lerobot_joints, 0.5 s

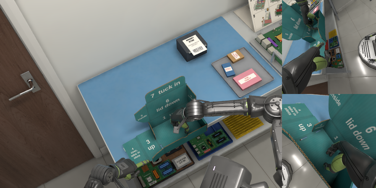R joints 95 17 -97 93 76 -66 45, 485 31 872, -16 -12 -98, 80 56 -21, 31, tips 14 24 124, 24 70 126, 6 70 125, -10 40 66, -22 39 59. L joints 71 94 -76 130 100 -55 -24, 324 301 868, -4 7 -100, -56 82 8, 0, tips 32 -82 89, 27 -144 96, 6 -40 64, -10 -37 59, -22 -37 55. Torso joints 333. Base. Camera -195 181 2231, 56 -1 -83, -20 -97 -13
{"right_j1.pos": 94.7, "right_j2.pos": 17.0, "right_j3.pos": -97.2, "right_j4.pos": 92.7, "right_j5.pos": 76.4, "right_j6.pos": -65.6, "right_j7.pos": 44.9, "right_grip.pos": 32, "right_thumb_x.pos": 14.5, "right_thumb_y.pos": 23.9, "right_thumb_z.pos": 124.4, "right_index_x.pos": 23.6, "right_index_y.pos": 69.9, "right_index_z.pos": 125.8, "right_middle_x.pos": 6.4, "right_middle_y.pos": 69.6, "right_middle_z.pos": 125.4, "right_ring_x.pos": -9.8, "right_ring_y.pos": 40.2, "right_ring_z.pos": 65.7, "right_little_x.pos": -21.7, "right_little_y.pos": 38.7, "right_little_z.pos": 59.4, "left_j1.pos": 71.0, "left_j2.pos": 94.0, "left_j3.pos": -76.3, "left_j4.pos": 130.0, "left_j5.pos": 99.8, "left_j6.pos": -54.6, "left_j7.pos": -24.0, "left_grip.pos": 0, "left_thumb_x.pos": 31.9, "left_thumb_y.pos": -81.8, "left_thumb_z.pos": 88.9, "left_index_x.pos": 26.9, "left_index_y.pos": -143.9, "left_index_z.pos": 96.4, "left_middle_x.pos": 5.7, "left_middle_y.pos": -40.3, "left_middle_z.pos": 63.9, "left_ring_x.pos": -9.7, "left_ring_y.pos": -37.3, "left_ring_z.pos": 59.1, "left_little_x.pos": -22.0, "left_little_y.pos": -37.1, "left_little_z.pos": 54.7, "t1.pos": 333.1, "forward.pos": 0.0, "left.pos": 0.0, "turn_left.pos": 0.0}

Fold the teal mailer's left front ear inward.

{"right_j1.pos": 94.1, "right_j2.pos": 16.6, "right_j3.pos": -97.9, "right_j4.pos": 92.1, "right_j5.pos": 76.4, "right_j6.pos": -65.7, "right_j7.pos": 44.7, "right_grip.pos": 41, "right_thumb_x.pos": 14.6, "right_thumb_y.pos": 23.8, "right_thumb_z.pos": 124.4, "right_index_x.pos": 26.6, "right_index_y.pos": 85.9, "right_index_z.pos": 127.0, "right_middle_x.pos": 6.4, "right_middle_y.pos": 69.6, "right_middle_z.pos": 125.5, "right_ring_x.pos": -9.8, "right_ring_y.pos": 40.1, "right_ring_z.pos": 65.5, "right_little_x.pos": -21.0, "right_little_y.pos": 38.8, "right_little_z.pos": 58.9, "left_j1.pos": 70.0, "left_j2.pos": 88.1, "left_j3.pos": -74.9, "left_j4.pos": 135.3, "left_j5.pos": 91.3, "left_j6.pos": -56.1, "left_j7.pos": -10.1, "left_grip.pos": 0, "left_thumb_x.pos": 31.8, "left_thumb_y.pos": -81.9, "left_thumb_z.pos": 88.7, "left_index_x.pos": 26.8, "left_index_y.pos": -143.9, "left_index_z.pos": 96.5, "left_middle_x.pos": 5.7, "left_middle_y.pos": -40.3, "left_middle_z.pos": 63.8, "left_ring_x.pos": -9.6, "left_ring_y.pos": -37.4, "left_ring_z.pos": 59.3, "left_little_x.pos": -21.7, "left_little_y.pos": -37.1, "left_little_z.pos": 55.1, "t1.pos": 332.7, "forward.pos": 0.0, "left.pos": 0.1, "turn_left.pos": 0.0}
